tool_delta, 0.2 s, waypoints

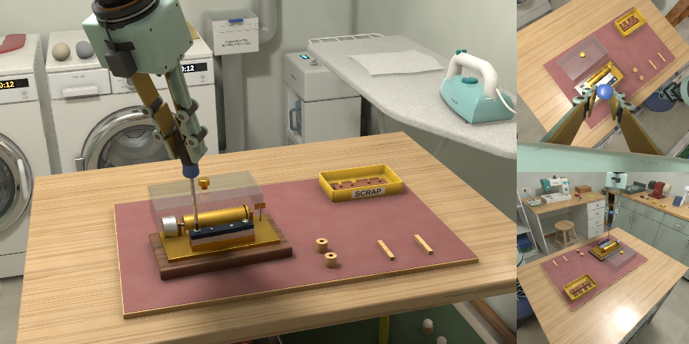R -131 413 1034, 22 94 27, 84 -4 -54, 31. Camera 652, -1 41 91, 100 3 0

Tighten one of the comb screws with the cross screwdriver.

R500497504488498537469
